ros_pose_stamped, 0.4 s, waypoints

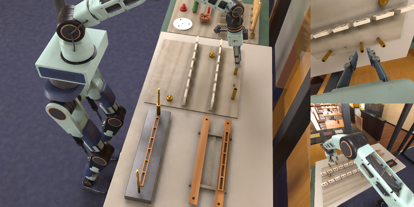R 700 233 99, 26 0 -97, -1 100 0, 36. Base. Camera 565 -934 1145, -14 62 -77, 98 22 0
pose: {position: {x: 0.7000, y: 0.2334, z: 0.0992}, orientation: {x: -0.004, y: 0.992, z: -0.001, w: 0.129}}
gripper: {position: 0.0364}
base: {forward: 0.0000, left: 0.0000, turn_left: 0.000}

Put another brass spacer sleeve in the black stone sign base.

pose: {position: {x: 0.7030, y: 0.2340, z: 0.0684}, orientation: {x: -0.009, y: 0.991, z: 0.001, w: 0.133}}
